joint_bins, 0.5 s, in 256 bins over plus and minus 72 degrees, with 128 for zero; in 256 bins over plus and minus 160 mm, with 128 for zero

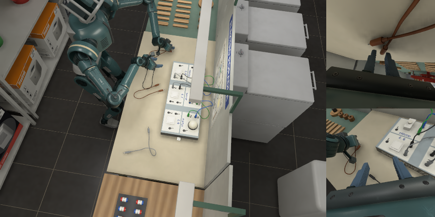R joints 62 40 -79 122 -146 53 45, 468 -9 162, 57 56 -60, 70 -71 0, 60. L joints 89 32 -128 97 -139 77 -47, 532 274 27, 51 50 -71, -71 70 -1, 23. Torso joints 407. Base. Camera 642 -1106 1572, -5 47 -88, 99 16 3

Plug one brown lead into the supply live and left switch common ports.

128 128 128 128 128 128 128 138 126 130 127 130 124 127 130 52 128 128 128 128
